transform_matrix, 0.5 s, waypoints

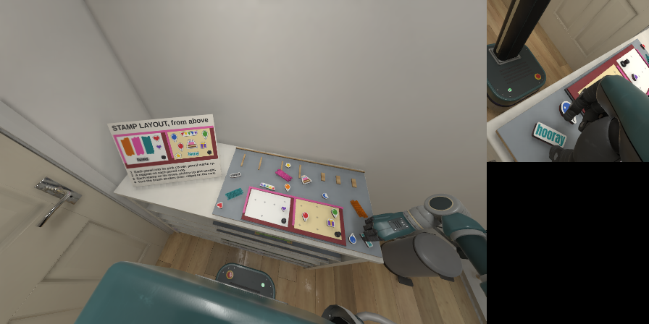R 358 -410 52, 0 2 -100, -42 91 1, 20, tips 15 22 124, 15 71 125, 7 43 74, -10 40 66, -21 39 59. Base. Head 14 54. Camera 123 12 696, 57 15 -81, 24 -97 0
matrix: -0.906 -0.423 0.005 0.358 -0.423 0.906 0.016 -0.410 -0.011 0.013 -1.000 0.052; gripper: 0.020; thumb: 0.015 0.022 0.124; index: 0.015 0.071 0.125; middle: 0.007 0.043 0.074; ring: -0.010 0.040 0.066; little: -0.021 0.039 0.059
base: 0.000 0.000 0.000
head: 0.245 0.942

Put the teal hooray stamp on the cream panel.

matrix: -0.899 -0.438 0.005 0.356 -0.438 0.899 0.005 -0.410 -0.007 0.002 -1.000 0.024; thumb: 0.015 0.023 0.125; middle: 0.006 0.044 0.074
